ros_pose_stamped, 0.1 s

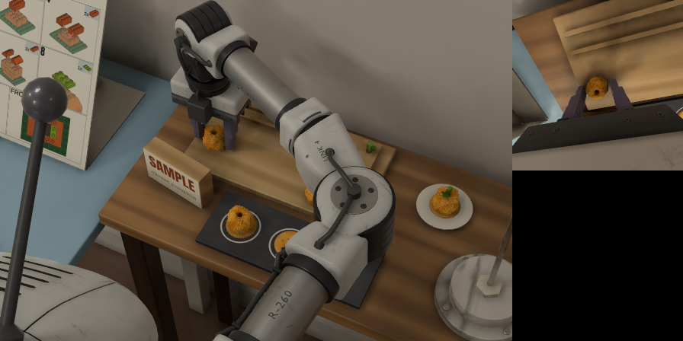R 757 305 812, 0 0 -100, 13 -99 0, 45. Camera 88 -256 1840, 50 36 -79, 56 -83 -3
pose: {position: {x: 0.7568, y: 0.3051, z: 0.8116}, orientation: {x: -0.998, y: -0.063, z: 0.000, w: 0.000}}
gripper: {position: 0.0448}

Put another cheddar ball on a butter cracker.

pose: {position: {x: 0.7571, y: 0.3053, z: 0.8096}, orientation: {x: -0.998, y: -0.063, z: 0.000, w: 0.000}}
gripper: {position: 0.0404}
